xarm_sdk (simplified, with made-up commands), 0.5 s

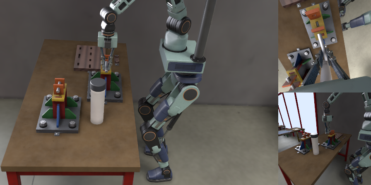R 427 220 967, -1 -1 -100, -100 0 1, 15. Base. Camera 456 1716 1839, -12 -82 -56, -99 8 10
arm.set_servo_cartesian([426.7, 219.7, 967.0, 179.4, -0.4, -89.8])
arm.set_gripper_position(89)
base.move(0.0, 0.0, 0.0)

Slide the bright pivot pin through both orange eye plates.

arm.set_servo_cartesian([427.0, 219.6, 950.1, 179.4, -0.1, -89.6])
arm.set_gripper_position(47)
base.move(-0.1, -0.1, 0.0)
